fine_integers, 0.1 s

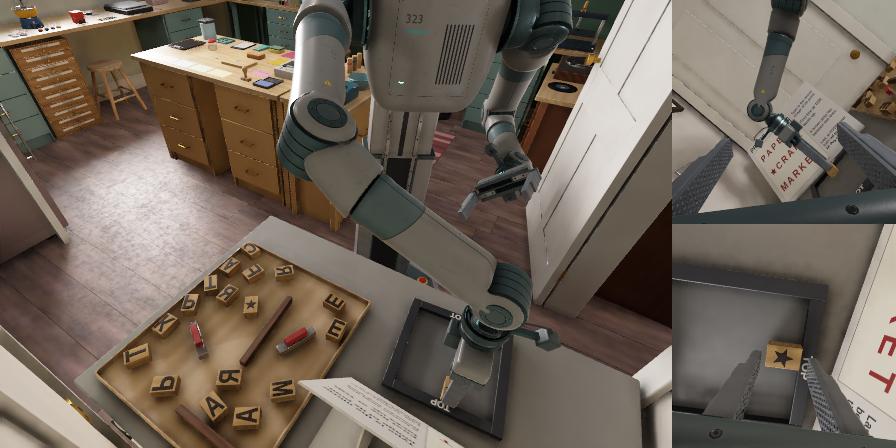R 676 6 890, 0 0 -100, 90 -44 0, 56. L 360 129 1059, 83 -54 15, -32 -67 -67, 128. Base. Camera 968 -223 1530, -75 1 -66, 0 100 2
67563,554,88952,26575,16656,6,5577,36031,12946,105893,-15575,12141,-22853,12800,0,0,0

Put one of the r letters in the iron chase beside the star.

67165,-2586,91649,27539,15002,-20,5577,36016,12947,105895,-15581,12152,-22837,12800,0,-1,2
